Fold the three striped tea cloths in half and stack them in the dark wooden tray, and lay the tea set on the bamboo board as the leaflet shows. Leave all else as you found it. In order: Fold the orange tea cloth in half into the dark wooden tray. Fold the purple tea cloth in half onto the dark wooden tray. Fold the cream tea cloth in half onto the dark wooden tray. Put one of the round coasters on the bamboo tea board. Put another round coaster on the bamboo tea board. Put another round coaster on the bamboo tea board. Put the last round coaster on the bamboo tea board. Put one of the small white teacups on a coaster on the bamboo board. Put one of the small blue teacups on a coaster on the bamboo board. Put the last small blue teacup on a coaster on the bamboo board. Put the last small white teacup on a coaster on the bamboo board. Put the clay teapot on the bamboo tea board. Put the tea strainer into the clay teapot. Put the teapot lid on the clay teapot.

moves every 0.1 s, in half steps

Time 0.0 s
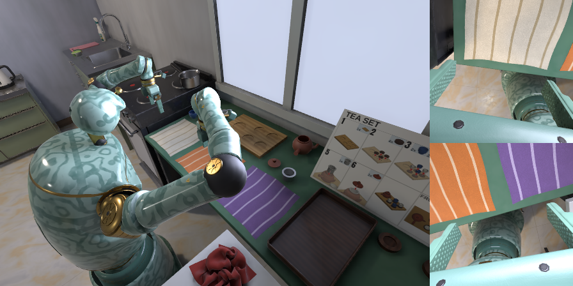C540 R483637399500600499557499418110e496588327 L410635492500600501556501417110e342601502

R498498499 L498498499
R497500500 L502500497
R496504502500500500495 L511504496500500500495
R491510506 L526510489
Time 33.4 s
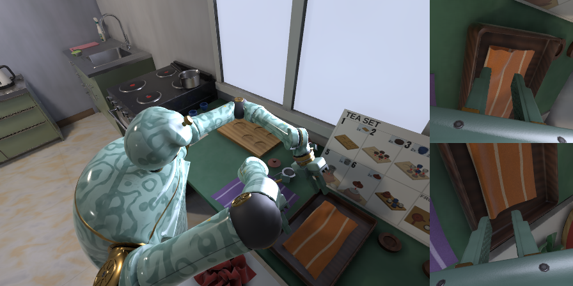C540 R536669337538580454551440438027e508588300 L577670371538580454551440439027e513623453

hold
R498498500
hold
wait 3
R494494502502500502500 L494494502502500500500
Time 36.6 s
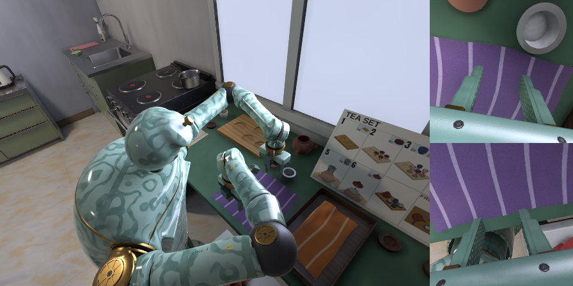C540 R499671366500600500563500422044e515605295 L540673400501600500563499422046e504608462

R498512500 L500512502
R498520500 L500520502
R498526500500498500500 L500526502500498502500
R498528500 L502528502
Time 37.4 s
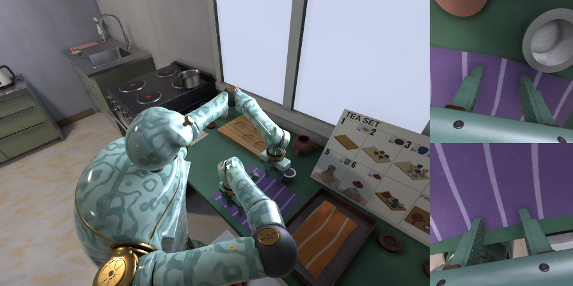C540 R498681366500600500564500423044e516610297 L541683400499600500565500424046e506613461

R498508500
L498502500
hold
hold
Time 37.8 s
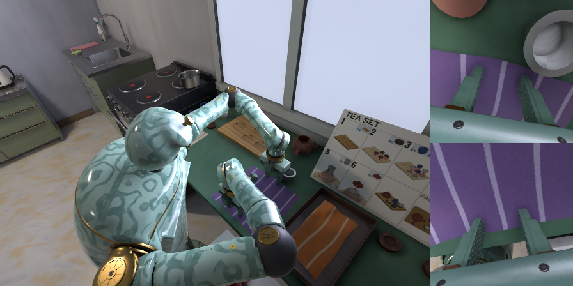C540 R498683366501600500564500423044e516611297 L541684401500600500565500424046e506614461

hold
R500500500
R500502500 L500502500
R498504500 L500504500
R498506500 L498506500
R498506500 L498504500
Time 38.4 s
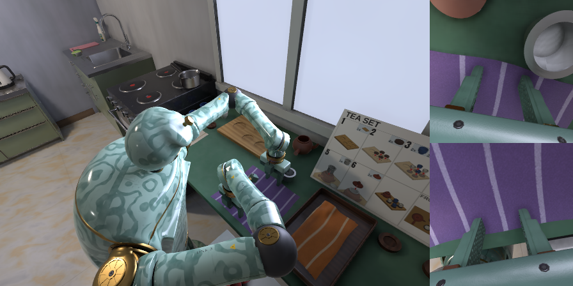C540 R498683366501600500564500423044e516611297 L541685401500600500565500424046e506614461

R500504498 L498504500
R500504498 L500504500
R500504500 L500506500
R500506500
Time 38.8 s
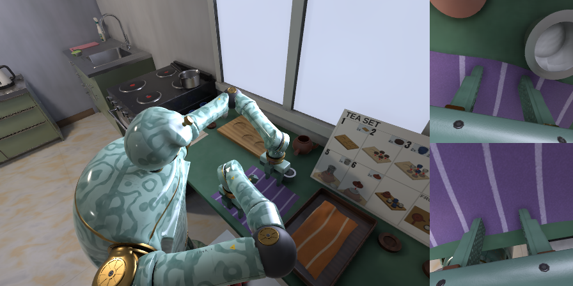C540 R498684366501600500564500423044e516612297 L541685401500600500565500424046e506615461

L500504500
L500504500500498500500
hold
R500504500500500500497 L500504500500500500495
hold
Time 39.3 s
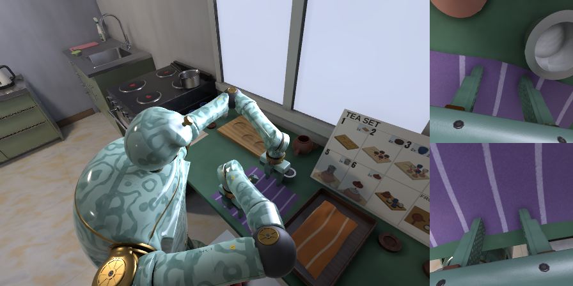C540 R498684366501600500564500423044e516612297 L541685401500600500565500424045e506615461

hold
hold
hold
hold
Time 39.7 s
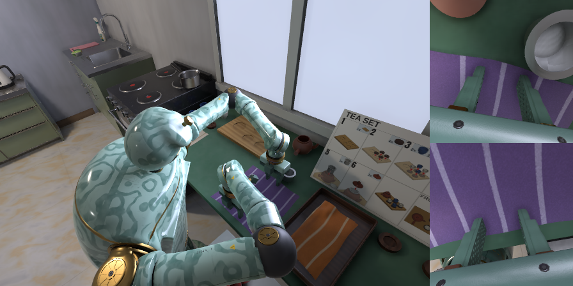C540 R498684366501600500564500423042e516612297 L541685401500600500565500424042e506615461

hold
hold
R500504500500500500494 L498504500500500500495
hold
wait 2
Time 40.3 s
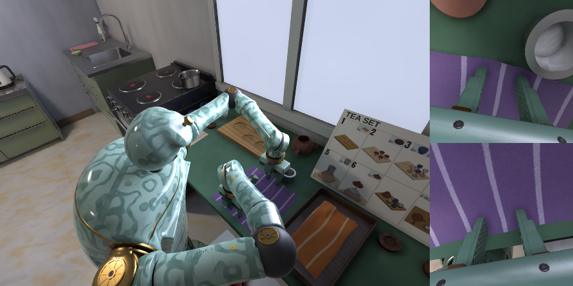C540 R498684366501600500564500423037e516612297 L541685401500600500565500424038e506615461

R500504500500500500495 L500504500500500502494
hold
hold
hold
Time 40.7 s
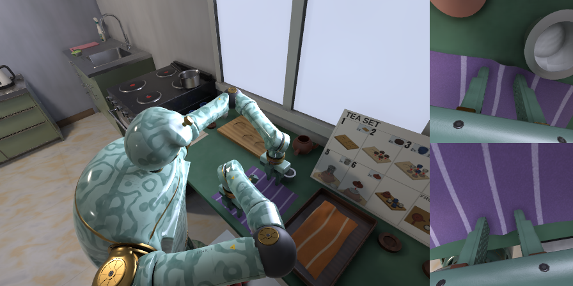C540 R498684366500600500564500423033e516612297 L541685401500600500565501424032e506614461

R500504500500500500494 L498504500500500500495
hold
L498506502
R500506500
R500506500500500500495 L498504502500500500495
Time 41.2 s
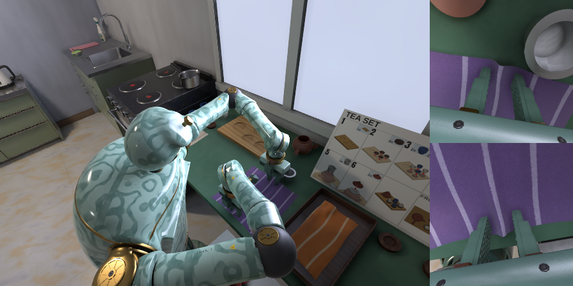C540 R498684366500600500564500423028e516612297 L541685401500600500565500424028e506615461

R500504500
hold
L500506500
R500504500500500500494 L500504500500500502495
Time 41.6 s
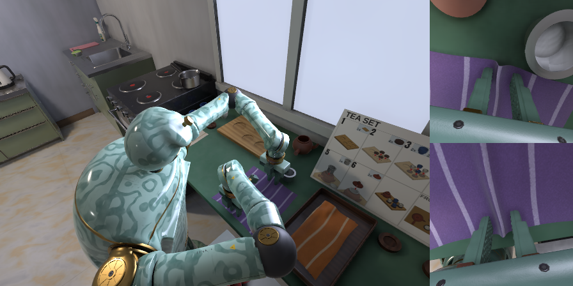C540 R498684366500600500564500423024e516612297 L541685401500600500565500424024e506615461

hold
hold
hold
R500506500500500500494 L498506502500500500494
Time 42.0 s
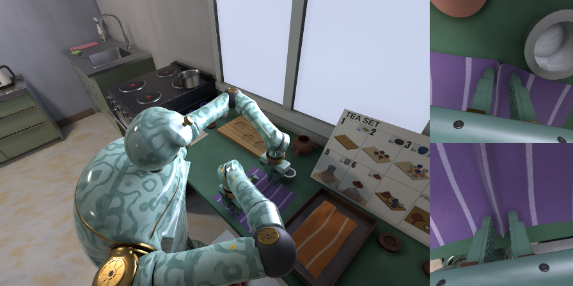C540 R498684366500600500564500423014e516612297 L541685401500600500565500424014e506614461

hold
R500504500
hold
R500504500500500500496 L498504500500500500496
hold
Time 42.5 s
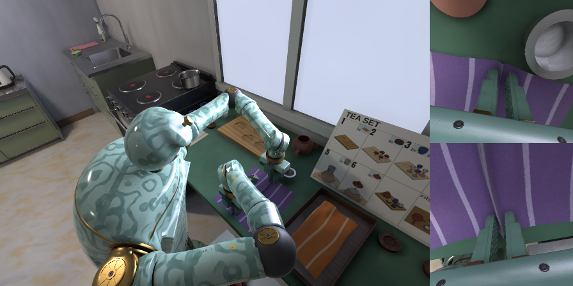C540 R498684366500600500564500423011e516612297 L541685401500600500565500424011e506615461

R500506500500500500497 L500504500500500502497
hold
R500504500500500500497 L500506500498500500497
hold
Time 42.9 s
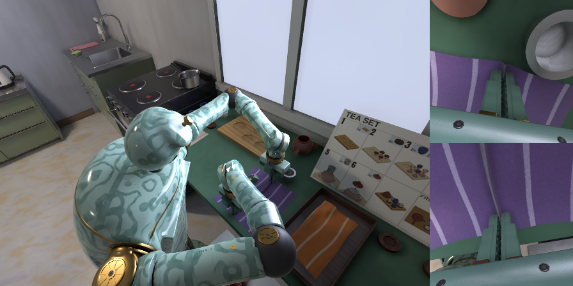C540 R498684366500600500564500424002e516612297 L541685401500600500566500425003e506615461

L500504500
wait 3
R500506498
hold
R500504498
hold
L500506500
hold
R500506500 L500504500
hold
hold
R500504498
hold
hold
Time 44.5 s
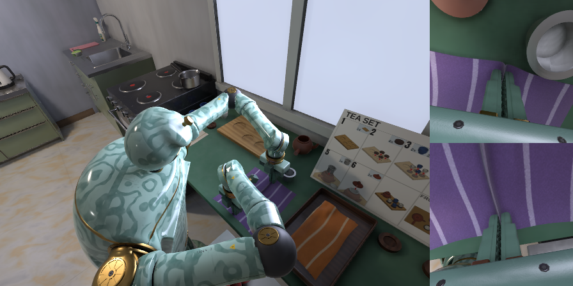C540 R498684366500600500564500423002e516612297 L541685401500600500566500425003e506615462

hold
R500506498
hold
hold
R500504498
L500506500
hold
R500506500
L500504500
hold
R500504498
hold
hold
hold
R500506498
hold
hold
L500506500
R500504498
hold
L500504500
R500506500
hold
hold
R500504498
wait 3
R500506498
hold
hold
R500504498 L500506500
hold
hold
R500506500 L500504500
hold
hold
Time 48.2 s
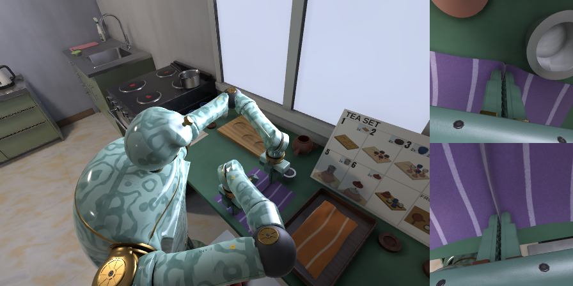C540 R498684366500600500564500424002e516612297 L541685401500600500566500425003e506615462

R500504498
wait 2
R500500498500502500500 L500500498500504500500
R500494500500504500500 L500496498500506500500
R500484500 L500486498
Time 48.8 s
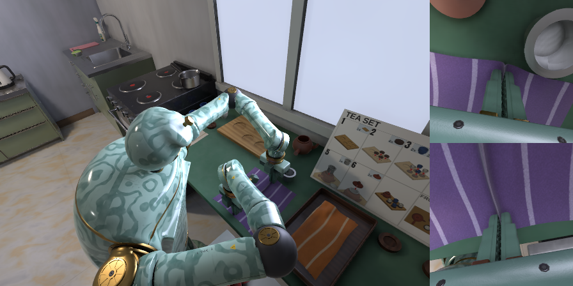C540 R498683366500600500563500422002e516611297 L541685401500600500564500423003e506615461

R498474500 L500474500500502500500
R498464500 L498462500
R500456500 L498456500
R500452500 L498452500
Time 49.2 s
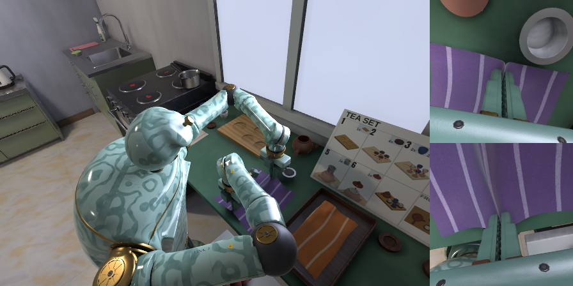C540 R498675366500600500563500422002e516607296 L541676401500600500563500423003e505611462

R500450500 L500452500
R500452500 L500452498
R500450500 L498450498
R502448498498500498500 L500448496498500498500
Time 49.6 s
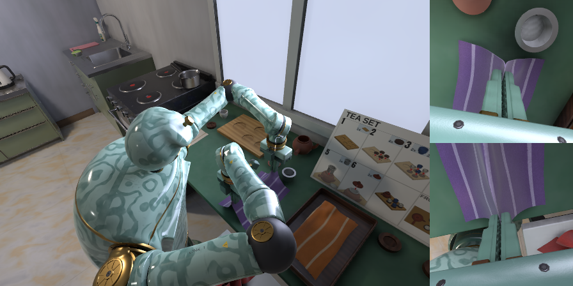C540 R499665366500600500563500422002e514600295 L541666400500600500563500423003e503605462

R502448496496500496500 L502448496496500496500
R504450494494500494500 L504448494494500494500
R506454492492500494500 L506452492492500494500
R510456490488500490500 L510458488490500492500
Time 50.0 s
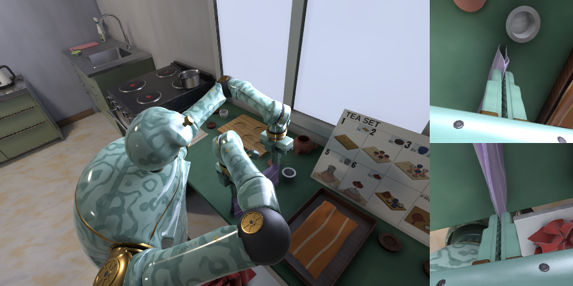C540 R500655364505600495563493423002e511592295 L542655399504600494563493423003e501601462

R514462486486500488500 L513462484488500490500
R521466477481500485500 L519466477481500485500
R529470469477500483500 L527470471477500481500
R535474465473500479500 L535474465475500479500
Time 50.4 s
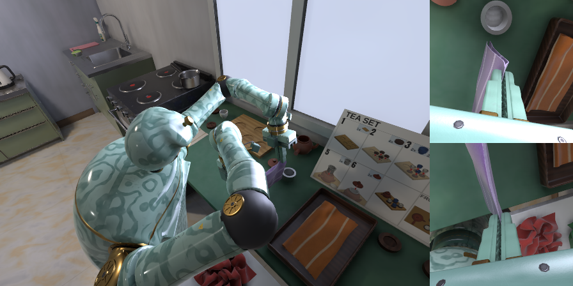C540 R505648359516597481561475425002e505582298 L547649394516597481561475425003e500602464

R539478463473500479500 L539478463473500479500
R539482463477500481500 L539484463477500483500
R537488465481500485500 L537490465481500485500
R537492465484500487500 L537492465483500485500
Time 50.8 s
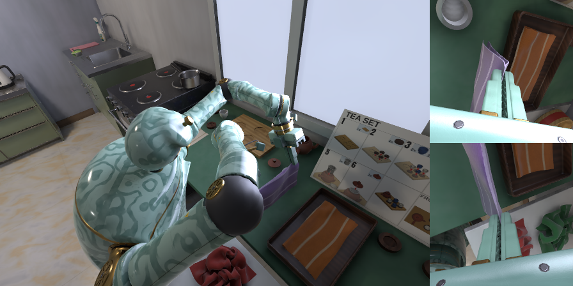C540 R514645351528590466557456430002e500575300 L556646386527590467557457430003e501605464

R535494467484500489500 L537494467484500487500
R537494467486500488500 L537494467486500488500
R537494467488500488500 L537496467488500490500
R537496467490500490500e500498492 L539498467488500490500
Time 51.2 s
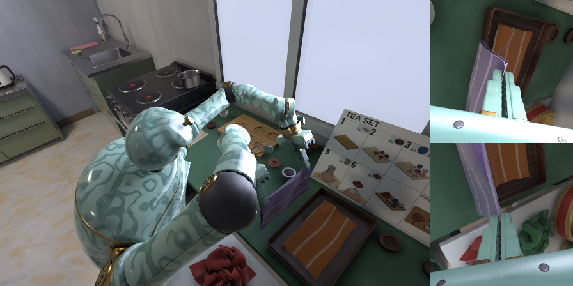C540 R522644344535584458553445435002e498572300 L564645379534584458553446435003e505608461

R537498469492500492500 L537498469490500490500
R533498473494500494500 L533498473492500494500
R525498477494500496500 L525498477494500496500
R518498485496500496500 L518498485
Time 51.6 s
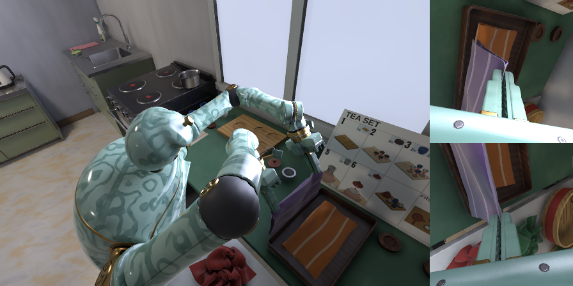C540 R528644339538580454551440438002e498572298 L571645374537581454551441438003e508610457

R510498492 L510498492
L504498496500500498500
hold
hold
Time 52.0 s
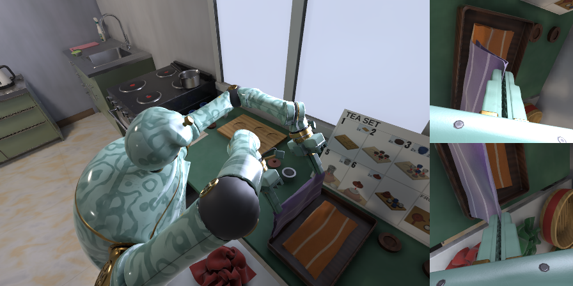C540 R529644338538580454550440438002e498572297 L572645373538580454551440438003e509610456

L498500500
hold
hold
R500498500
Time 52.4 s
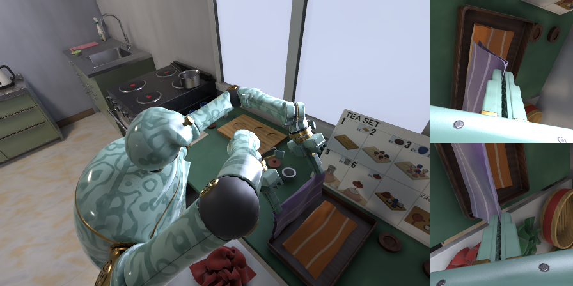C540 R529644338538580454550440438002e498572297 L572645373538580454551440438003e509610456

L498500498
hold
hold
L498498500
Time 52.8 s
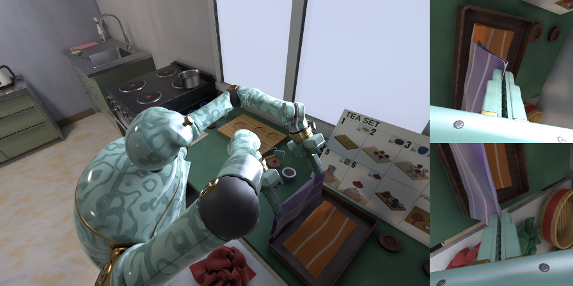C540 R529643338538580454550440438002e498572297 L572645373538580454551440438003e509610456

hold
hold
hold
hold
hold
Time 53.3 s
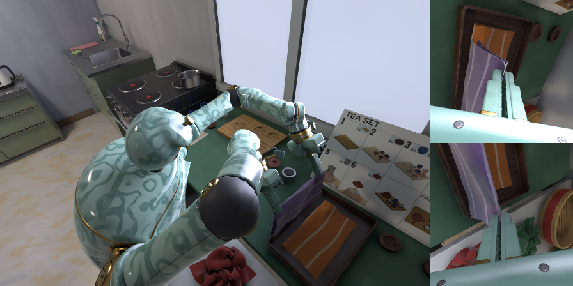C540 R529643338538580454550440438002e498572297 L572645373538580454551440438003e509610456

hold
R500500498 L502498498
R504500496 L504498496
R510498492 L508498494498500498500
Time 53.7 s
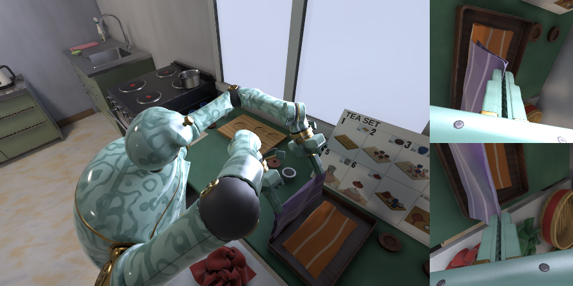C540 R530644338538580454550440438002e498572297 L572645372538580454551440438003e510610455

R514498490 L514498492
R520498485498500500500 L520496487
R523498483 L521496483498498498500
R525500481498500498500 L523496481
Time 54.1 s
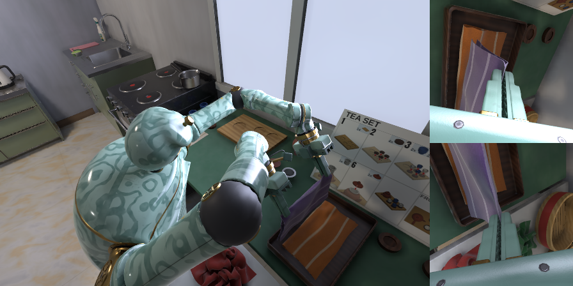C540 R535643335538580453551439439002e498572295 L577645370539579453550439439003e512610452

R525500481 L525496481
R523498479498500498500 L523498479498500498500
R523498477498500498500 L523498479
R521498477498500498500 L521496479498500498500
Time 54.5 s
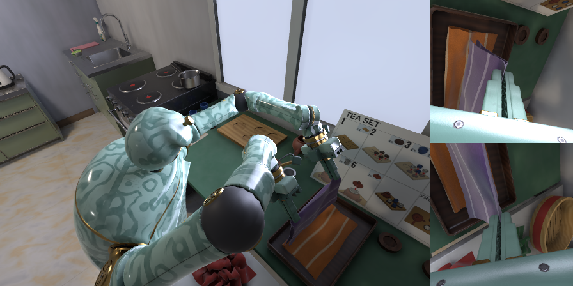C540 R540643330539578452550438439002e499573293 L582644365539578452550438440003e515611447

R521500477498500498500 L521498477498500498500
R519500477498498496500 L519500477496500496500
R519500477496498496500 L519500477
R519502475496500496500 L519500475496500496500
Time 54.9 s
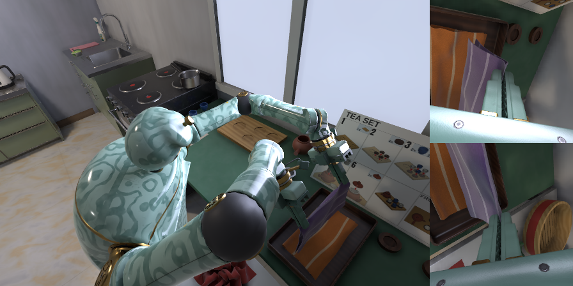C540 R545644326541577450549436441002e499573290 L587644360540577450549436441003e518612442

R519504475496500496500 L519504475496498496500
R519506475496500496500 L519506475496498496500
R517508475 L519506475496500496500
R517508475496500498500 L519506473
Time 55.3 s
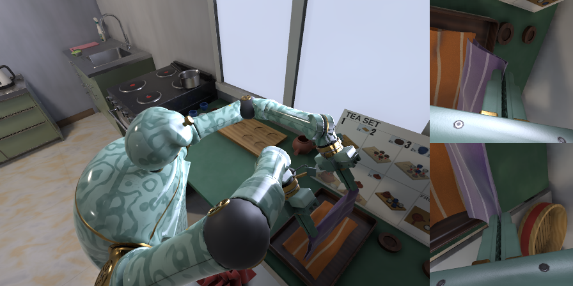C540 R549646320542575449548434442002e500574288 L591646355542574448548433443003e520614437

R517508473496500496500 L519508473498500496500
R517508475 L517508475498500496500
R517508475 L517508477
R521508473 L519508475
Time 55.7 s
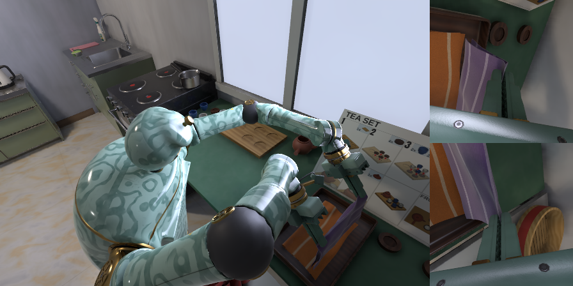C540 R553648315543573448547432443002e501575285 L595648350543573448547432443003e522616431

R521510471 L521508471
R519512471 L521510471e507502464
R517512475 L519510475e505502468
R513512484 L513512484e503506478
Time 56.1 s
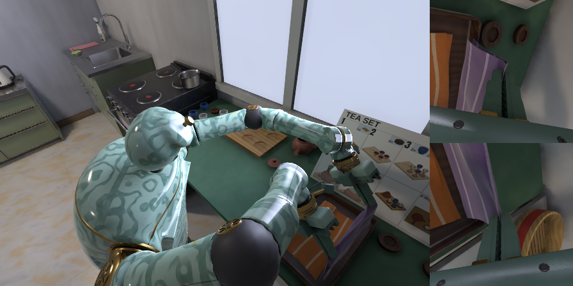C540 R558650309543573448547432443002e502577281 L600651344543573448547432443003e524616423

R506514492 L506514492
R496518504500500502500 L496518504
R486522514502500502500 L486520514502500502500
R483522521504500502500 L483522521504500504500
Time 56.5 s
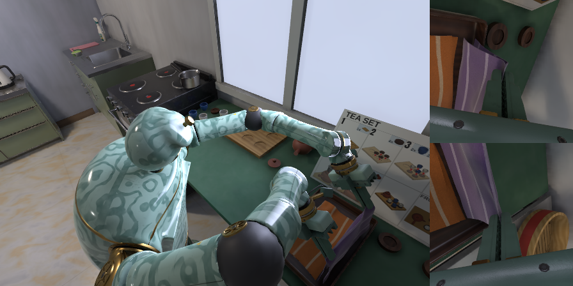C540 R557655311543574448547433443002e504580282 L599655346543574448547433443003e524618424

R481522523504500504500 L483524523
R481522521 L483524521502500502500
R483522521502500502500 L483522521502500502500
R483520521 L483518519502500502500
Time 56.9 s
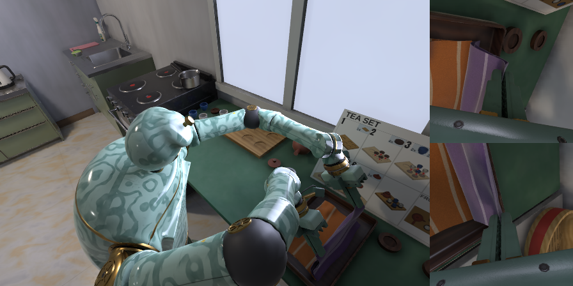C540 R553660315541576450549435441002e505582284 L595660350542576450548435441003e523620429

R483520519502500502500 L483518519502500502500
R483518519504500502500 L483520519502500502500
R485518519 L483520519502500502500
R483520521 L483520519502500502500
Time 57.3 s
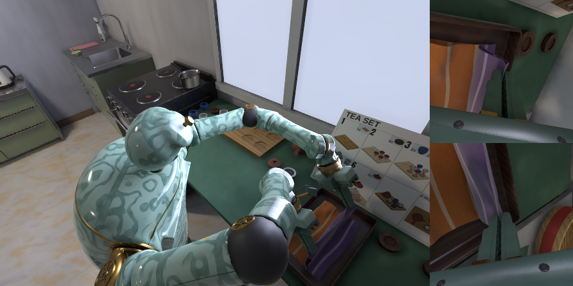C540 R550664319540577451549437440002e507584286 L592665354541577451549436441003e522621434

R483522521502500502500 L483520521502500502500
R483520519 L485522521502500502500
R483520519502500502500 L485522519504500502500
R483522519504500502500 L483520519504500504500
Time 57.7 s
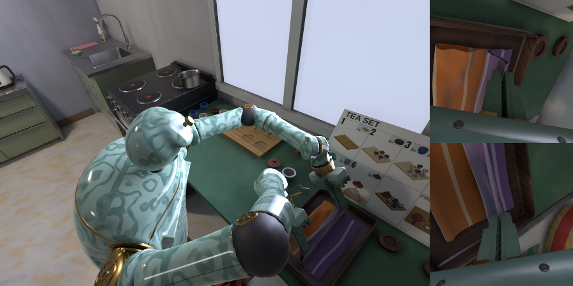C540 R546669323539579452550438439002e508587290 L589669358540579453550438439003e521623438

R485522519504500502500 L483520519
R485520519502500502500 L483520519502500502500
R483520521 L485520521
R483518519 L485520519
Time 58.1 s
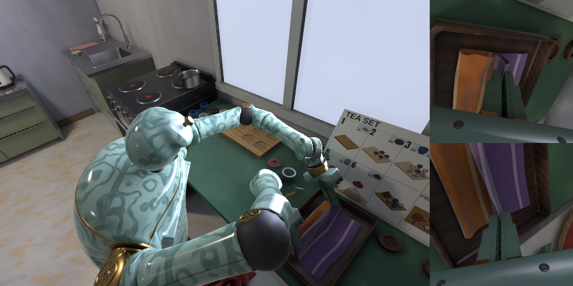C540 R543673327538580453550439438002e510590293 L585674362539580454551440439003e519625442

R485518517 L485518517
R487516516 L486514514
R488512512e506512510 L488512512
R492508508e504512504 L492508508
